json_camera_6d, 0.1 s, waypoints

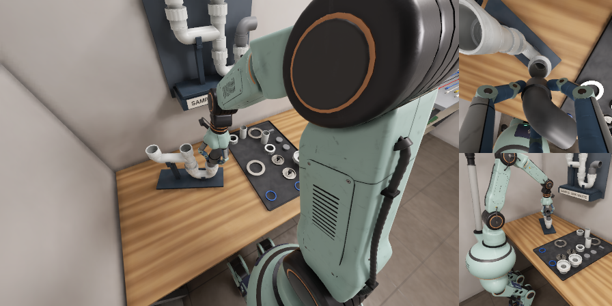R -61 14 644, -17 64 75, 96 -8 28, 40, tips 0 -25 145, 25 15 146, -25 16 146. Base. Camera 708, 0 -63 -78
{"arm": {"position": [-0.061, 0.014, 0.644], "rotation": [-0.237, -0.768, 0.595, 0.957, -0.078, 0.281], "gripper": 0.040, "thumb": [0.000, -0.025, 0.145], "index": [0.025, 0.015, 0.146], "middle": [-0.025, 0.016, 0.146]}, "base": [0.000, 0.000, 0.000]}

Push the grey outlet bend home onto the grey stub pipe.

{"arm": {"position": [-0.078, 0.007, 0.661], "rotation": [-0.193, -0.762, 0.618, 0.973, -0.067, 0.222], "gripper": 0.026, "thumb": [0.000, 0.004, 0.128], "index": [-0.015, -0.009, 0.115], "middle": [0.017, -0.006, 0.115]}, "base": [-0.001, 0.000, 0.000]}
